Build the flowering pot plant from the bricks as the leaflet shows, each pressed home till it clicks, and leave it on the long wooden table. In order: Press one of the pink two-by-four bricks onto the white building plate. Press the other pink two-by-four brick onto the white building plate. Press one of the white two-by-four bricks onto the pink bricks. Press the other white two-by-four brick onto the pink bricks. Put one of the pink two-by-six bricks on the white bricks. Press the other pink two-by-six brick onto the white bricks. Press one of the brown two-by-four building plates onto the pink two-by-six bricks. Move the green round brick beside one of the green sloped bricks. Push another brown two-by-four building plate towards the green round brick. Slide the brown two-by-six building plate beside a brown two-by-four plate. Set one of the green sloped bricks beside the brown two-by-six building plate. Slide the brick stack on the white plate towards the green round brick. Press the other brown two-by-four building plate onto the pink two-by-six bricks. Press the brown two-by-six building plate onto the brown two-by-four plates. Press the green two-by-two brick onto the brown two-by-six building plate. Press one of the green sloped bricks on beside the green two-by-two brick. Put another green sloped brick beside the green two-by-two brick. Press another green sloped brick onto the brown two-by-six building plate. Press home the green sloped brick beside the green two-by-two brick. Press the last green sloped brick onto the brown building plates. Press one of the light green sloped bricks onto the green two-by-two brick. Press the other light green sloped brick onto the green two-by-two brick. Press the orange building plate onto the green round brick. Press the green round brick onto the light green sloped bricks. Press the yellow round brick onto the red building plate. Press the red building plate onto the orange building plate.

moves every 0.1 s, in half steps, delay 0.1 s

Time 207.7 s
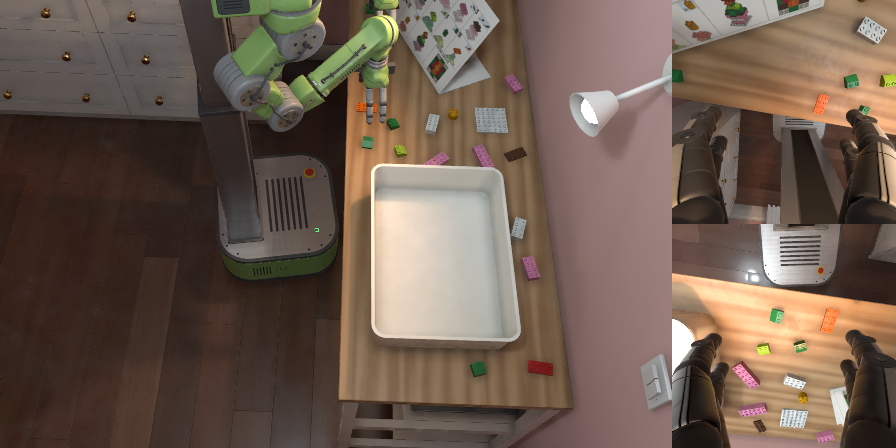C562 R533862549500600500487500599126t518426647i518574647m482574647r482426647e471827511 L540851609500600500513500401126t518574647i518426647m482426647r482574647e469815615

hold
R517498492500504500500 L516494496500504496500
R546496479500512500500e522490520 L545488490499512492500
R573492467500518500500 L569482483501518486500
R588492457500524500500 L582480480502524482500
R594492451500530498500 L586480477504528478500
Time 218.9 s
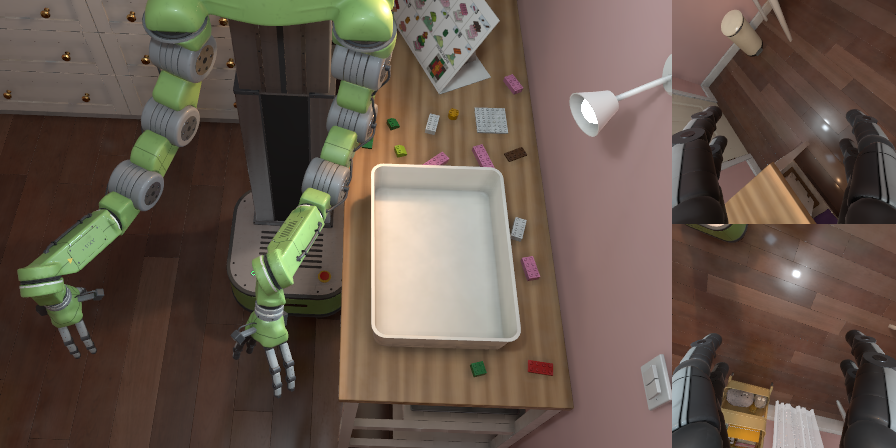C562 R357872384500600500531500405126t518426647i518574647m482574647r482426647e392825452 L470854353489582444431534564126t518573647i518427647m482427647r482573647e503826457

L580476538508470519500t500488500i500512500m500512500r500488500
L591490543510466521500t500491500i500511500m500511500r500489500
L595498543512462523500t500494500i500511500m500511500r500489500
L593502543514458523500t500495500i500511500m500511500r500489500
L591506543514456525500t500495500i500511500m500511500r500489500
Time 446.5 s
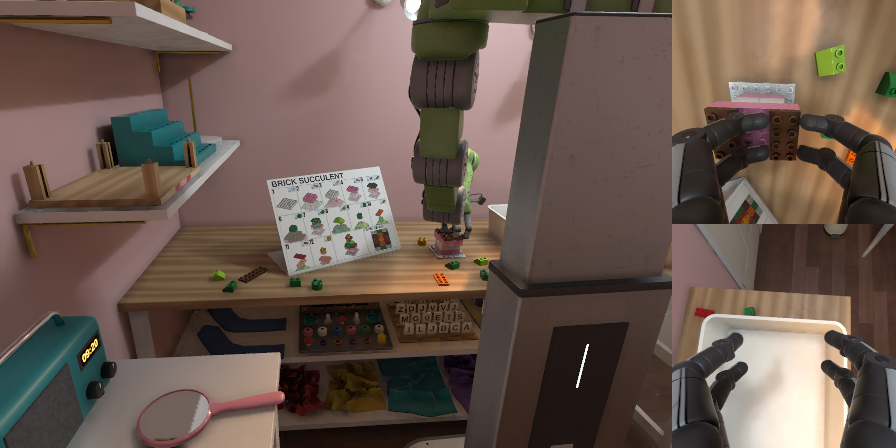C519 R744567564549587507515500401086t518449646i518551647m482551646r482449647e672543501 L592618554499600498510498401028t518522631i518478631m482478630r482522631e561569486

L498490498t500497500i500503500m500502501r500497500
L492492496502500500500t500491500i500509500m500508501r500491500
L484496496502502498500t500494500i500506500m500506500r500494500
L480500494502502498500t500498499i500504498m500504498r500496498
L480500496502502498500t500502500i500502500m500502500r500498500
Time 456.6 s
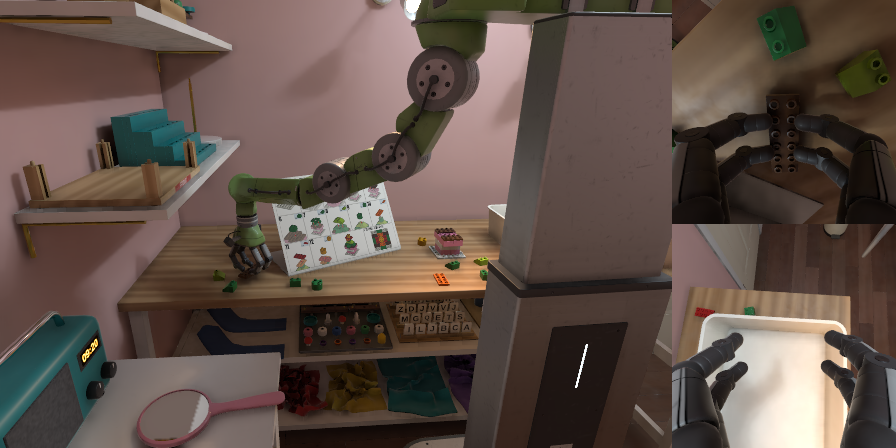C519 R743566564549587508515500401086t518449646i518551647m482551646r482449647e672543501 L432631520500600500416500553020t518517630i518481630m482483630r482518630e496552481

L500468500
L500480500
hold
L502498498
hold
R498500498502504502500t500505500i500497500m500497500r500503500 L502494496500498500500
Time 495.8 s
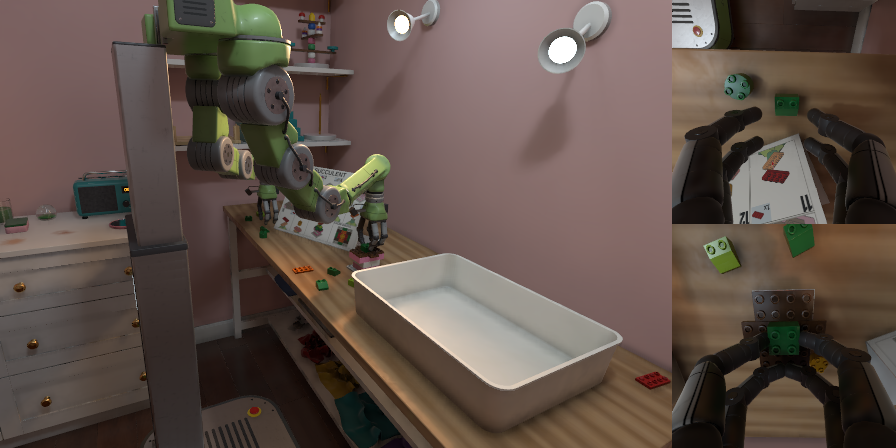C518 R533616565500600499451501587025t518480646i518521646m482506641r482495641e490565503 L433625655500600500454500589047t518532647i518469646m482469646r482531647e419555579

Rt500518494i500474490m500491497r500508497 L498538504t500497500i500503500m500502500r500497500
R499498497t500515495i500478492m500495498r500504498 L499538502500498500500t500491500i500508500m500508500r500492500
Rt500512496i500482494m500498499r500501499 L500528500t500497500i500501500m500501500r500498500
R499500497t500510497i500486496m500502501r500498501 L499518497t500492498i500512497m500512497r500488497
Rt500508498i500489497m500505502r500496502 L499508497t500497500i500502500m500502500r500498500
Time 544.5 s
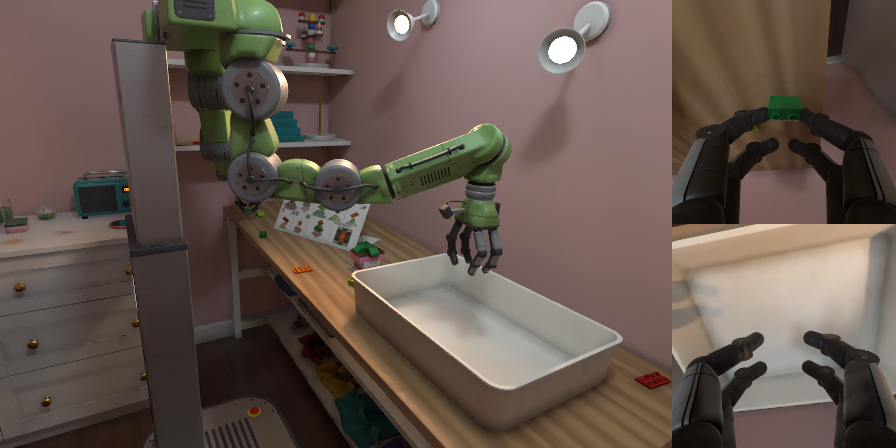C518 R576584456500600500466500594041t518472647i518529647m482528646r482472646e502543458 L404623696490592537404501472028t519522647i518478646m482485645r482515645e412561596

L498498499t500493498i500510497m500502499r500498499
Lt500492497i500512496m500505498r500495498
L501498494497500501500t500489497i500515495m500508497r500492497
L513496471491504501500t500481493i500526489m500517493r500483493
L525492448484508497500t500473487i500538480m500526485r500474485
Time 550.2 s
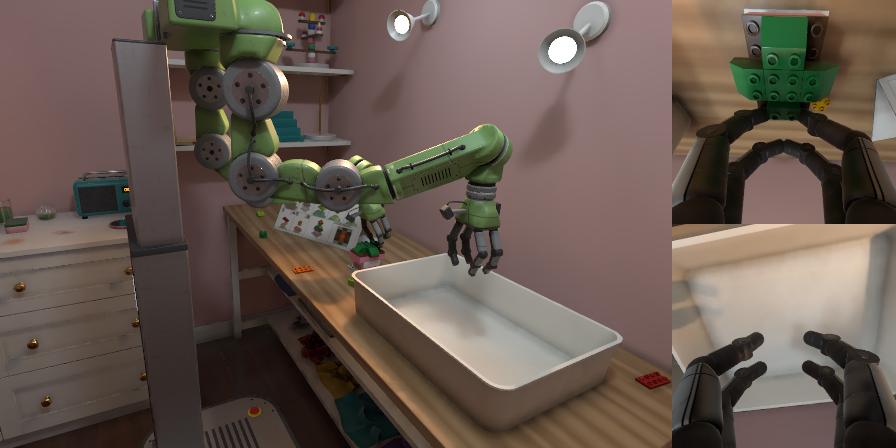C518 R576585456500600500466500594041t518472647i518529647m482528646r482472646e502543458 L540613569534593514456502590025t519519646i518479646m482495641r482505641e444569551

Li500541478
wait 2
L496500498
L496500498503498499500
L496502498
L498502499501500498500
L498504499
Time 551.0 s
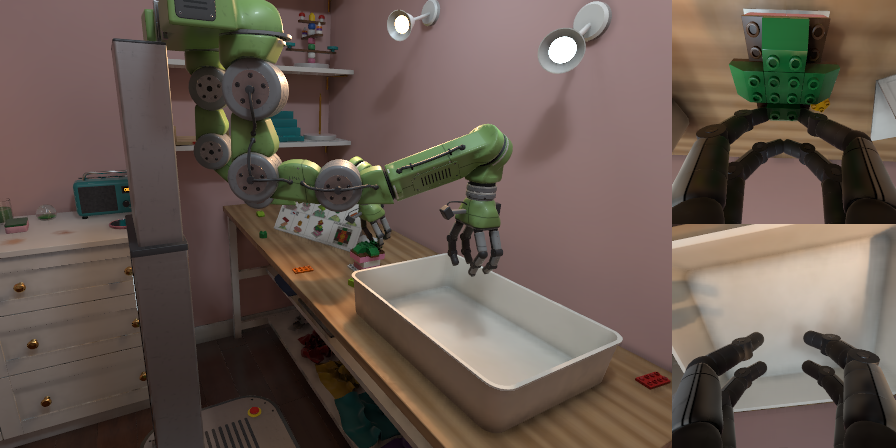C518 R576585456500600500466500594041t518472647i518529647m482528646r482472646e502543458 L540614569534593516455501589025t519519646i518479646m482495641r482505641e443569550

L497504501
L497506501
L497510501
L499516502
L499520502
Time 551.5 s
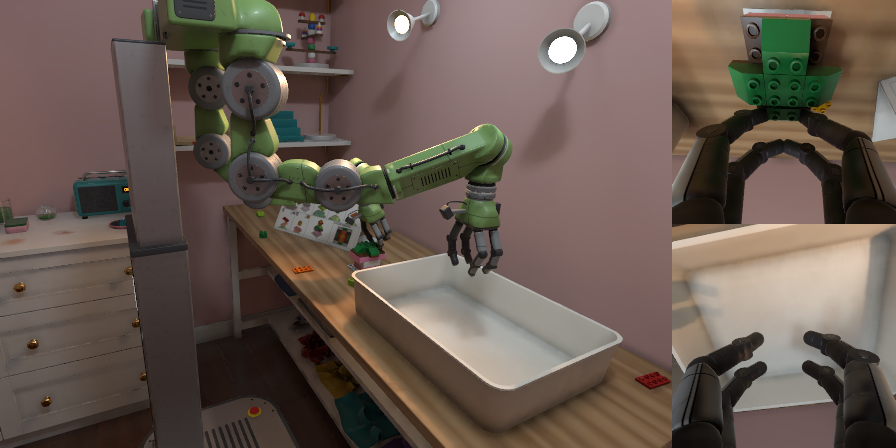C518 R576585456500600500466500594041t518472647i518529647m482528646r482472646e502543458 L540614569535593516455502589025t518519646i518479646m482495641r482505641e443570550

L499522502
L499524502
L497524501i500540480
hold
L497518501
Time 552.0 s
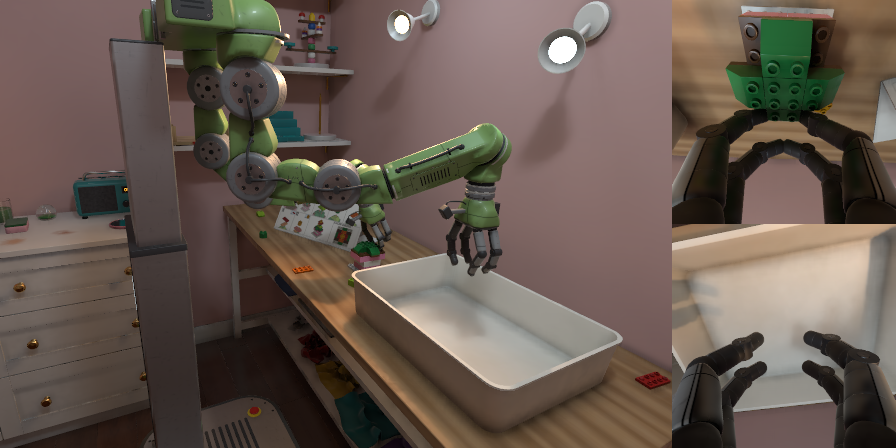C518 R576584456500600500466500594041t518472647i518529647m482528646r482472646e502543458 L540615569535592516455502589025t518519646i518479646m482495641r482505641e443570551

L497512501
L497506501
L496502500
L496502500
hold
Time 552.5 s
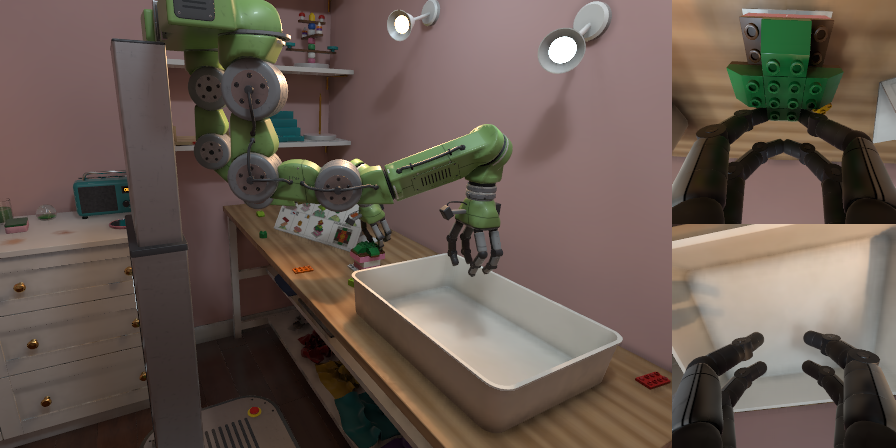C518 R577585456500600500466500594041t518472647i518529647m482528646r482472646e502543458 L540615569534593515455502589025t518519646i518479646m482495641r482505641e443570550

hold
Lt500485495i500522492m500511495r500489495
L497502501t500500499i500501500m500501500r500499500
Lt500501500i500499500m500499500r500501500
Lt500501500i500499500m500499500r500501500
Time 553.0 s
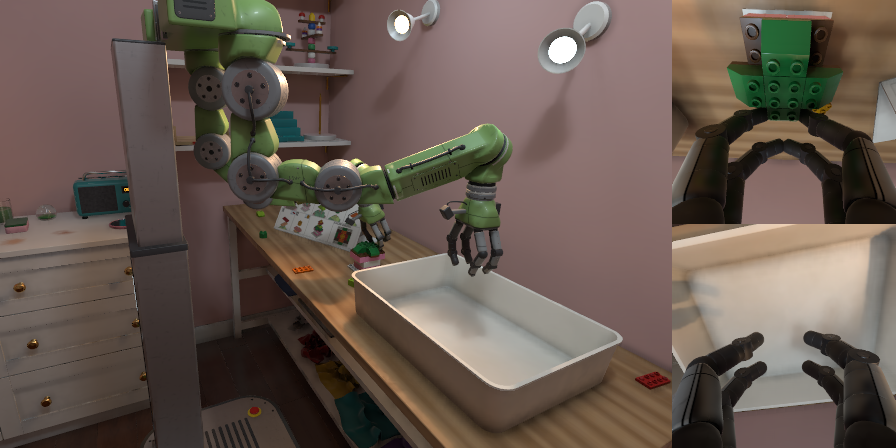C518 R576585456500600500466500594041t518472647i518529647m482528646r482472646e502543458 L540615569534593515455502589028t518521646i518477647m482494642r482506642e443570550

Lt500501500i500499500m500499499r500501499
Lt500502500i500498500m500498500r500502500
Lt500509500i500493500m500486502r500514502
Lt500510500i500492500m500483504r500517504
Lt500506500i500491500m500484504r500516504
Lt500500501m500490502
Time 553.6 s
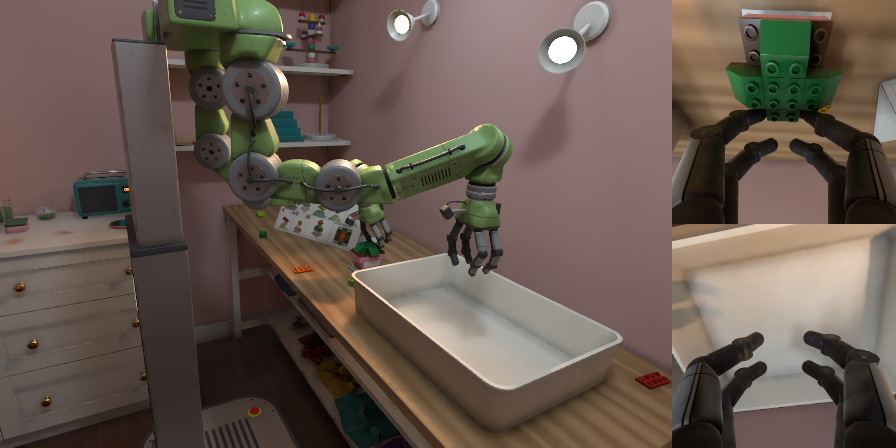C518 R576585456500600500466500594041t518472647i518529647m482528646r482472646e502543458 L540615569534593515455502589041t518529646i518472646m482482644r482518644e443570550

Li500501500m500495501r500505501
Lt500498500i500504500
Lm500498501
L497496501r500501500
hold
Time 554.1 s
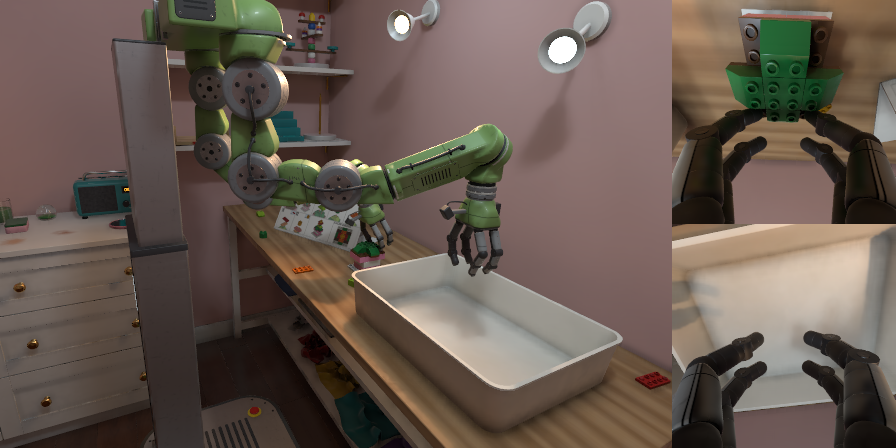C518 R576585456500600500466500594041t518472647i518529647m482528646r482472646e502543458 L540616569534593516455502589043t518529647i518470646m482473646r482527646e443570550

Li500501500
L496482498t500503500i500498500m500497500r500504500
L496454494
L484444476497496503500
L467458446492490509500
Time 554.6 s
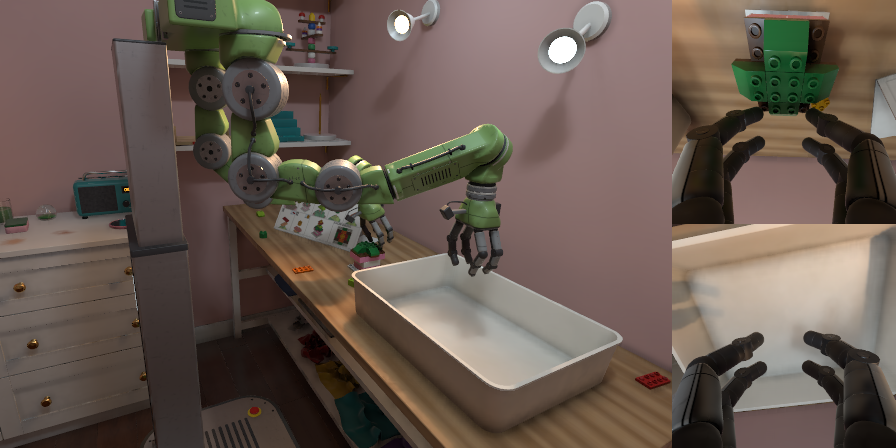C518 R577585456500600500466500594041t518472647i518529647m482528646r482472646e502543458 L540611569535593516455502589045t518531646i518470646m482470647r482530646e443569550

L456476426489486515500
L454490419487484516500
L455500422486482518500
L456504425485480520500
L458514430487480520500
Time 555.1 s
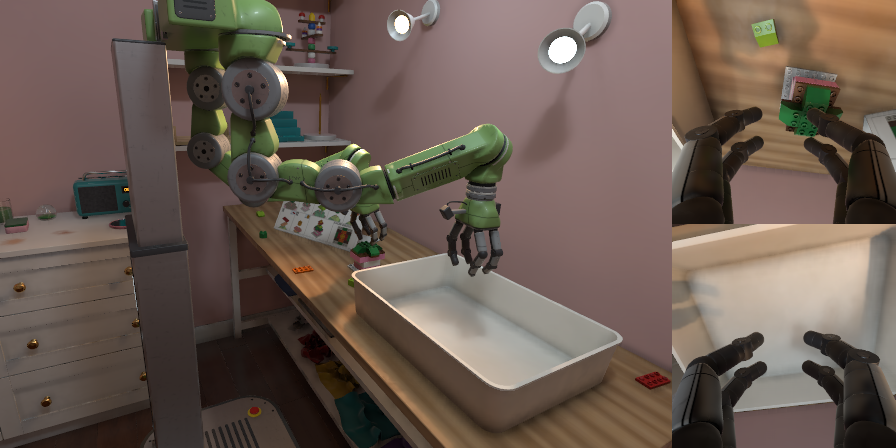C518 R576585456500600500466500594041t518472647i518529647m482528646r482472646e502543458 L528605548520597509442504581047t518531646i518469646m482469647r482531646e442567545

L464530443487480520500
L475550461488480519500
L487570484490484518500
L497574497492488514500
L499562502494492508500
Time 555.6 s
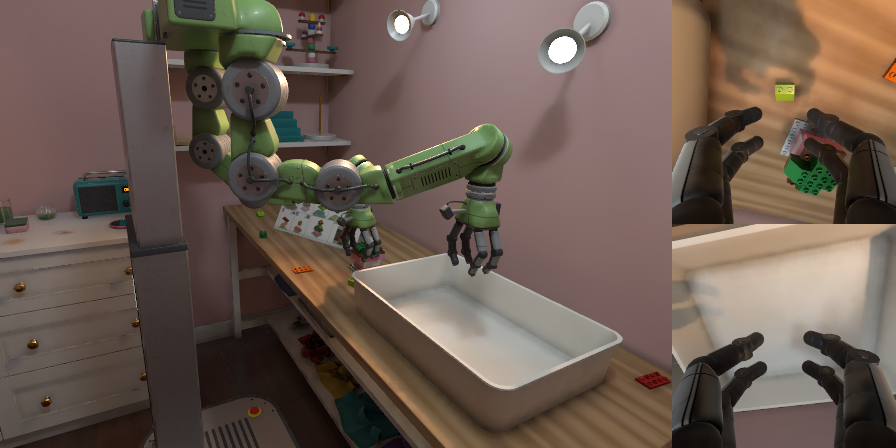C518 R576585456500600500466500594041t518472647i518529647m482528646r482472646e502543458 L521616537504600503430501571047t518531646i518469646m482469647r482531646e444568544

L497540501
hold
L496502500
hold
hold
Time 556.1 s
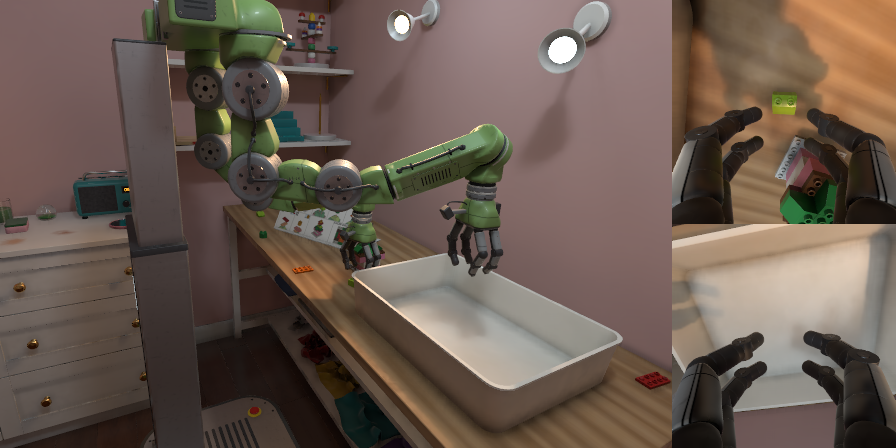C518 R576585456500600500466500594041t518472647i518529647m482528646r482472646e502543458 L521625537500600500427500568047t518531646i518469646m482469647r482531646e445569544

L498518499
L498536499500502500500t500498500i500503500m500503500r500498500
L498538499t500492500i500508500m500509500r500492500
L498528499t500494500i500504500m500505500r500495500
L496518500t500493498i500511497m500511497r500489498
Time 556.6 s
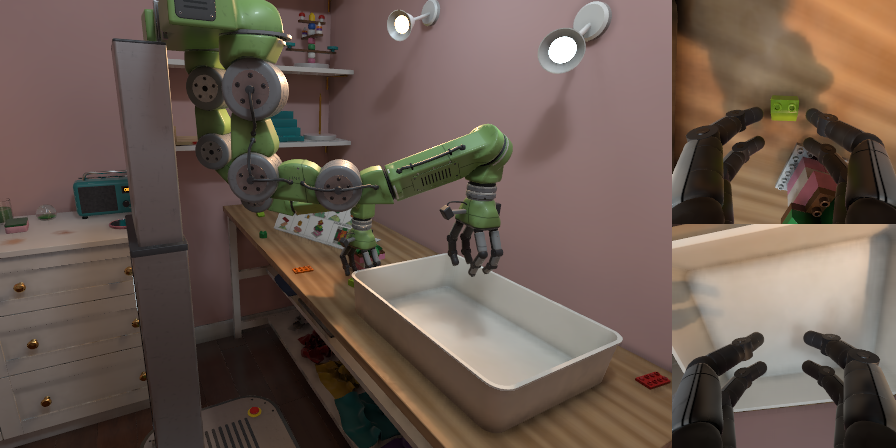C518 R577585456500600500466500594041t518472647i518529647m482528646r482472646e502543458 L522632537499600500428499569037t518527646i518473646m482474647r482527646e445571544

L497510501t500499500i500502500m500502500r500499500
L497504501t500497501i500503501m500504501r500497501
Lt500500501i500500501m500500501r500500501
Lt500488497i500517495m500517494r500482495
Lt500479491i500530486m500530485r500470486
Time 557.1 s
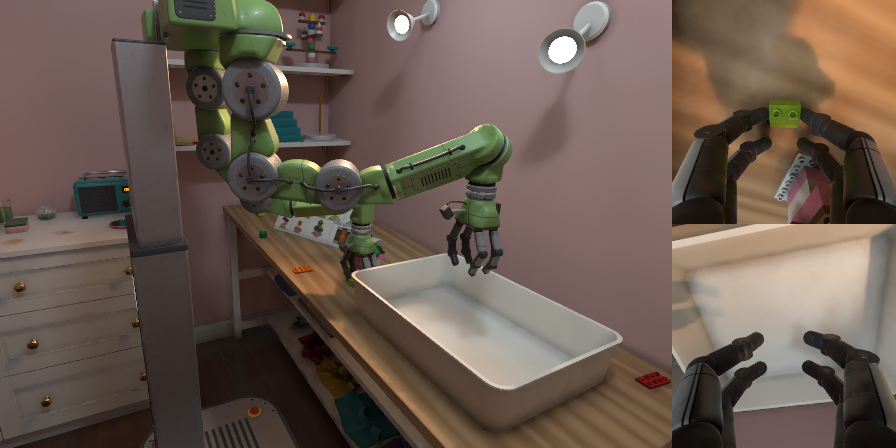C518 R576585456500600500466500594041t518472647i518529647m482528646r482472646e502543458 L521634537500600500428500569030t518523647i518477647m482479647r482523646e444571544

Lt500478490i500531485m500529485r500471486
Lt500479492i500528488m500514494r500486494
Lt500484494i500523491m500507498r500493498
Lt500486496i500520494m500504500r500496500
L497492501t500489497i500516495m500501501r500499500
L497486501t500491498i500513496m500498501r500501501
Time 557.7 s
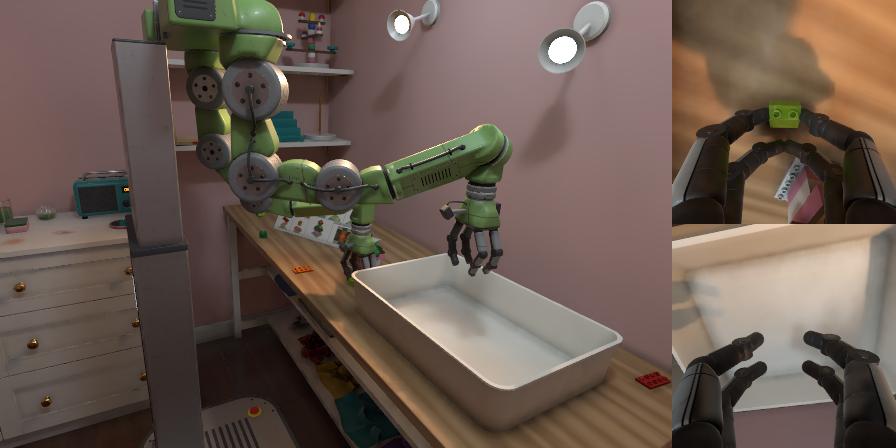C518 R576585456500600500466500594041t518472647i518529647m482528646r482472646e502543458 L521634537500600500428500569026t518521646i518479646m482495641r482507642e444571544

L497478501t500493498i500510497m500496502r500504502
L497472501t500495498i500508498m500494502r500506502
L497464501t500496499i500506499m500493502r500507502
L498460499t500496499i500504499m500494502r500506502
L498474499t500497499i500504499m500495501r500505501
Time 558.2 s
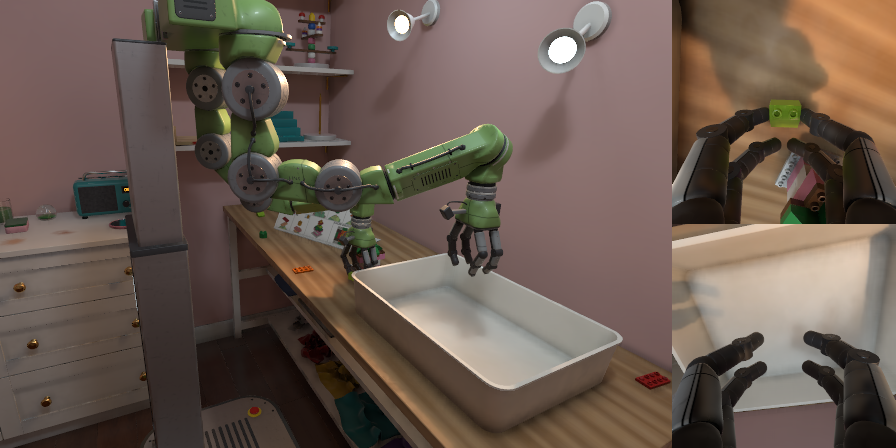C518 R576585456500600500466500594041t518472647i518529647m482528646r482472646e502543458 L521628537500600500428500569028t518522647i518479647m482489644r482513644e444570544

Lm500497501r500503501
hold
Lt500494498i500508498m500503499r500497499
L499492502500502500500t500490497i500514496m500509497r500491497
L497462503500506500500t500482493i500525489m500520491r500480491
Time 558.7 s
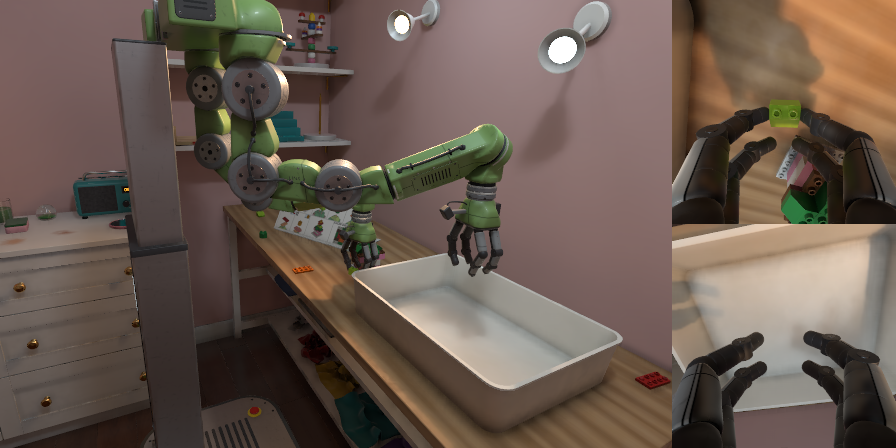C518 R577585456500600500466500594041t518472647i518529647m482528646r482472646e502543458 L521625537500600500428500569028t518522647i518478647m482485645r482517646e445569544

L496428505498510499500t500474488i500537481m500528484r500471484
L496406520498516499500t500472487i500538479m500523486r500476486
L500402539500522500500t500472487i500539479m500522487
L521426568499526502500
L545456593499526502500
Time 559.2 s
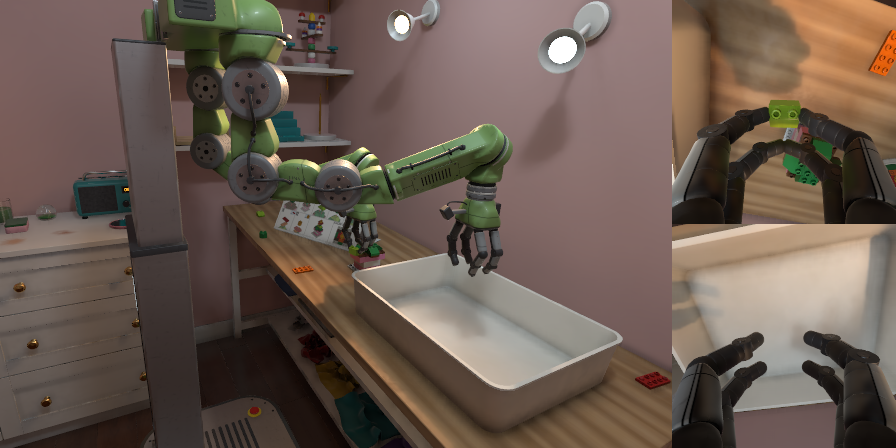C518 R576585456500600500466500594041t518472647i518529647m482528646r482472646e502543458 L521606541501600499437501577025t518520646i518479646m482495641r482505641e446564545

L560478602501524503500
L561490596502522501500
L544508574501514498500
L526520546501508498500
L510516522
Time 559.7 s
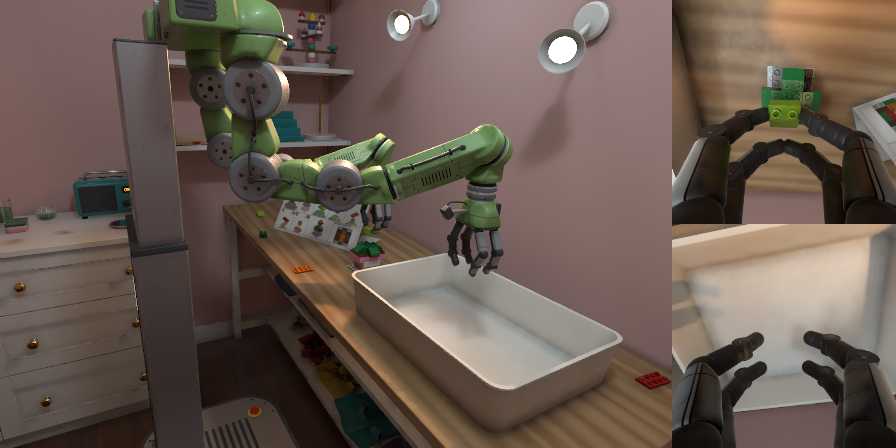C518 R577585456500600500466500594041t518472647i518529647m482528646r482472646e502543458 L535601565499600499453501588025t518520646i518479646m482496641r482506641e461555554

hold
hold
hold
L496516500501500498500
L494530499e492510499
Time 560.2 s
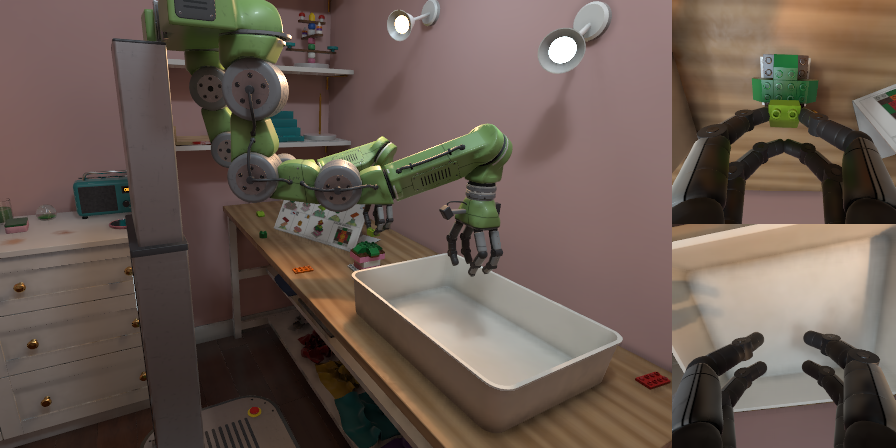C518 R576585456500600500466500594041t518472647i518529647m482528646r482472646e502543458 L537603567499600499455501589025t518520646i518479646m482496641r482506641e462555555

L494528499e492506499
L496520498
L497514501
L497506501
hold
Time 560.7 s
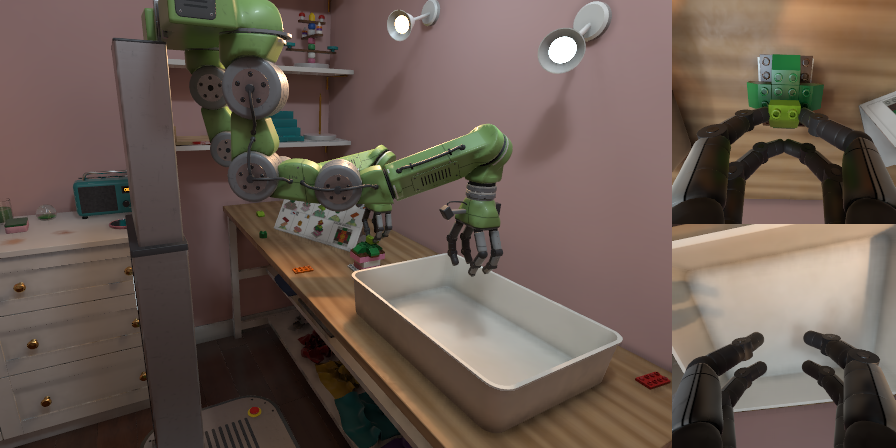C518 R576585456500600500466500594041t518472647i518529647m482528646r482472646e502543458 L537610567500600499455500589025t518520646i518479646m482496641r482506641e461557555

hold
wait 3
L497500501
hold
L497502501
L497504501
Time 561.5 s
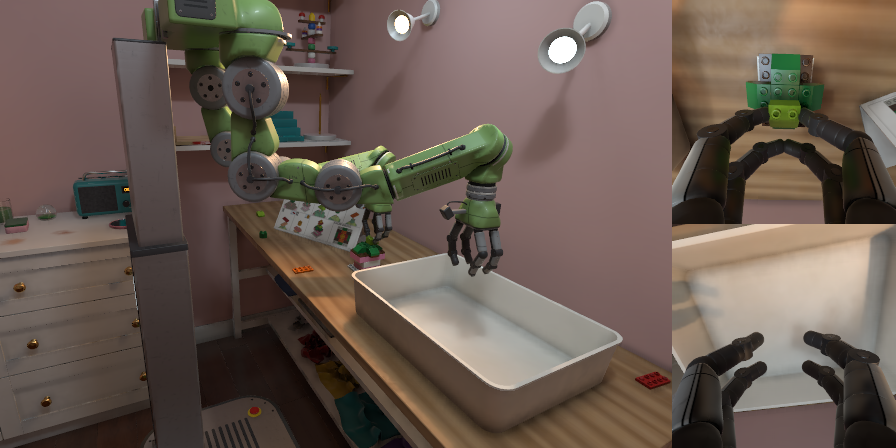C518 R576585456500600500466500594041t518472647i518529647m482528646r482472646e502543458 L537610567500600499455500589025t518520646i518479646m482496641r482506641e461557555

L497504501
L497506501
L497512501
L497516501
L497520501
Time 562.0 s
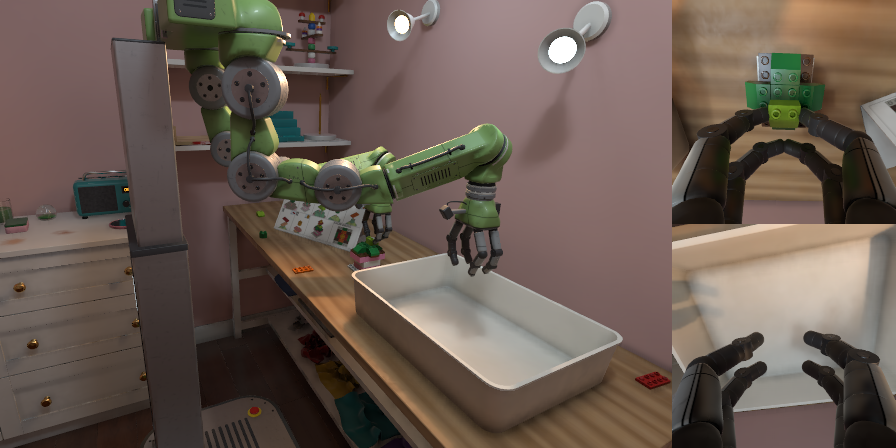C518 R576584456500600500466500594041t518472647i518529647m482528646r482472646e502543458 L537611567500600499455501589025t519520646i518479646m482496641r482506641e461557555

L497520501
L497524501
hold
hold
L496518500
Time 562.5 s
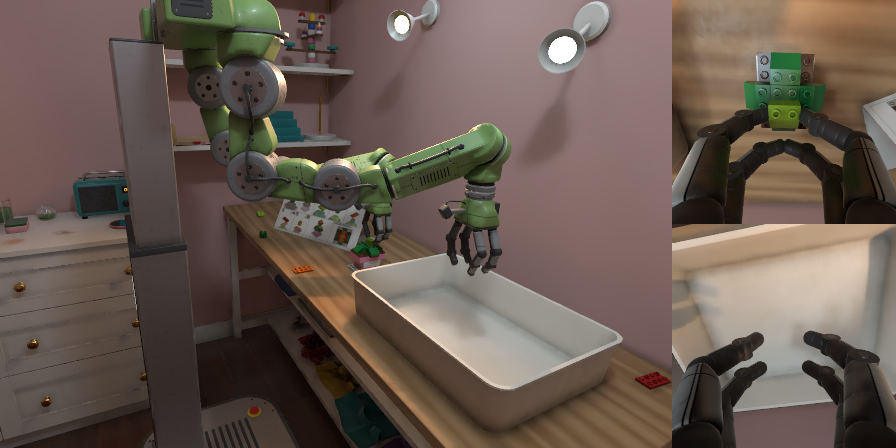C518 R576584456500600500466500594041t518472647i518529647m482528646r482472646e502543458 L537612567500600499455500589025t519520646i518480646m482496641r482506641e462557555

L496512500
L497508501
L497502501
hold
L496502500
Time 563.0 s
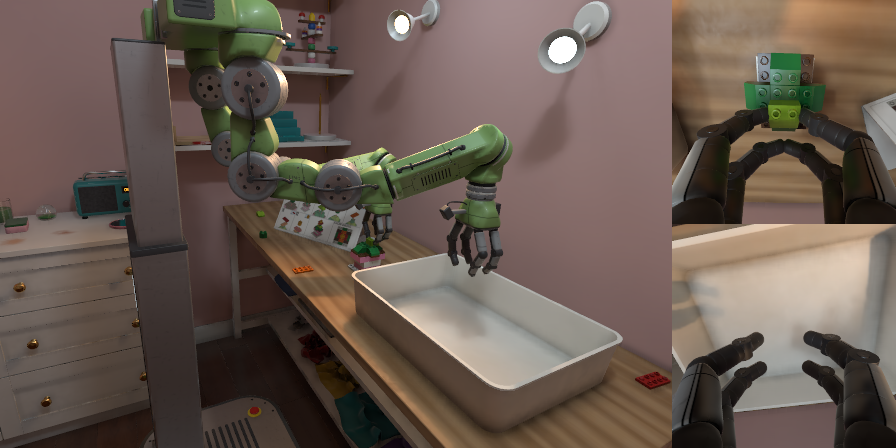C518 R577585456500600500466500594041t518472647i518529647m482528646r482472646e502543458 L537612567499600499455500589025t519520646i518479646m482496641r482506641e462557555

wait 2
Lt500486495i500521492m500512494r500488494
Lt501500500i500501500m500501500r500499500
Lt500501500i500499500m500499500r500501500
Lt500501500i500499500m500499500r500501500
Lt500501500i500499500m500499500r500501500
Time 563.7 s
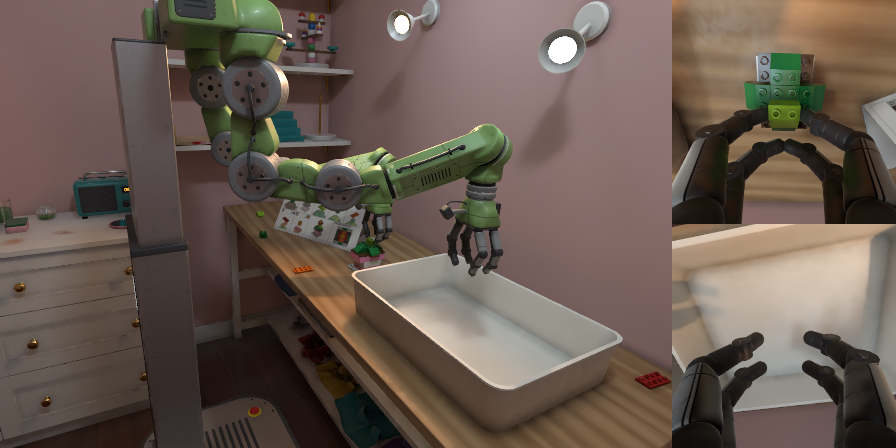C518 R576585456500600500466500594041t518472647i518529647m482528646r482472646e502543458 L537612567500600499455501589029t519522646i518477646m482494642r482508642e461558555

Lt500502500i500498500m500498500r500502500
Lt500508500i500493500m500486502r500514502
Lt500510500i500491500m500482503r500516503
Lt499510501i500491501m500484504r500515504
Lt500502500i500492501m500490502r500509502
Lt500497500m500494501r500505501
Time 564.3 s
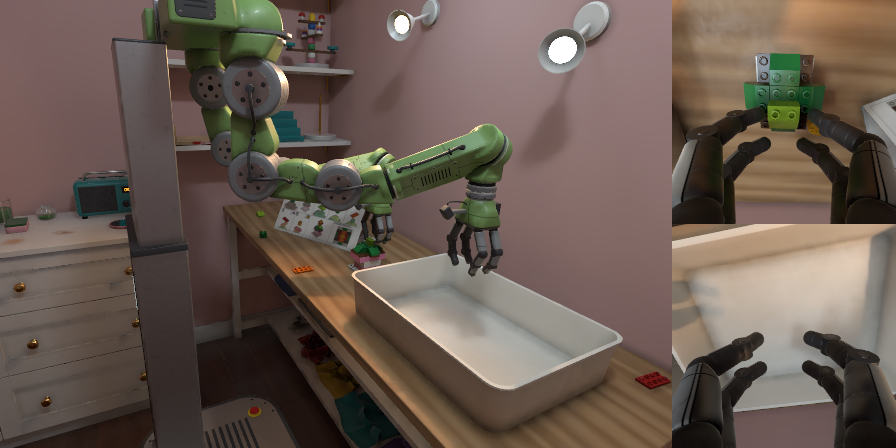C518 R576585456500600500466500594041t518472647i518529647m482528646r482472646e502543458 L537612567500600499455501589046t518533646i518471646m482476646r482524646e461558555

Lt500495500r500503500
Li500503500
L497496501i500505500
hold
hold
